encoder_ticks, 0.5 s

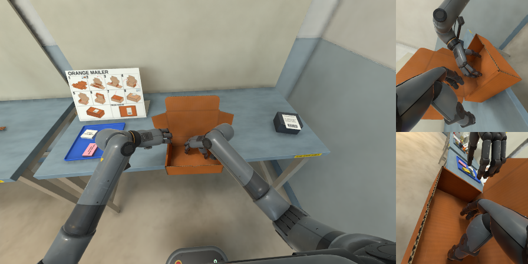R joints 18 15 -29 99 37 -70 -28, 548 -28 882, 7 0 -100, 45 89 3, 83, tips 17 -3 123, 28 96 125, 6 96 125, -17 97 121. L joints 4 24 -14 122 45 -66 -55, 549 138 979, 51 -2 -86, -23 96 -16, 73, tips 17 -2 123, 28 -91 125, 6 -92 125, -17 -91 121. Torso joints 740. Base. Camera 131 -5 1495, 68 -5 -73, -7 -100 0
2251,2223,1713,3178,2471,1257,1733,83,17,-3,123,28,96,125,6,96,125,-17,97,121,2096,2326,1893,3441,2561,1291,1417,73,17,-2,123,28,-91,125,6,-92,125,-17,-91,121,740,0,0,2048

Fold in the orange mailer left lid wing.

2290,2225,1694,3146,2526,1254,1657,83,17,-4,123,28,96,125,6,96,125,-17,96,121,2100,2320,1934,3438,2596,1249,1489,73,16,-2,123,28,-91,125,6,-92,125,-16,-91,121,741,0,0,2048
